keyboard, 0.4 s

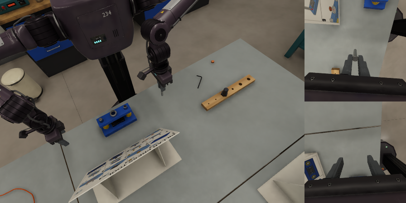R -480 733 279, 0 100 0, -50 0 86, 60. L -12 637 471, 1 100 0, -50 1 87, 14. Base. Camera 856, -7 85 53, 100 9 0

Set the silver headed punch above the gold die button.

L> a92 s25 x14
